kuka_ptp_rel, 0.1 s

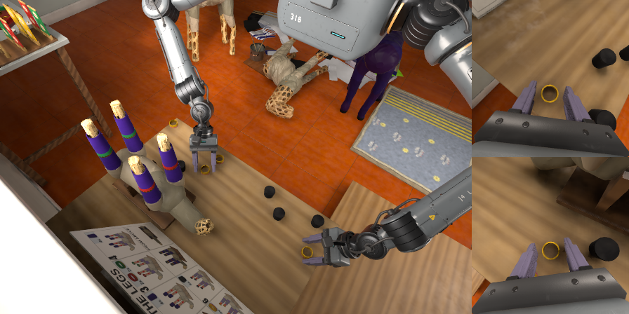R joints 61 47 -105 105 -18 -29 -98, 467 -125 24, 43 37 -82, 64 -76 0, 53. L joints 58 63 -96 87 -27 11 -129, 491 317 25, 28 -50 -82, -87 -50 1, 53. Torso joints 386. Base. Camera 810 251 838, -46 -32 -83, -62 79 3

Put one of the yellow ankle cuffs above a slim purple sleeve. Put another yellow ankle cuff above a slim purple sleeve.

R: PTP_REL {A1 -0.04, A2 -0.03, A3 -0.03, A4 -0.04, A5 0.06, A6 -0.01, A7 -0.03}
L: PTP_REL {A1 -0.17, A2 -0.08, A3 -0.03, A4 0.00, A5 0.18, A6 -0.10, A7 -0.01}
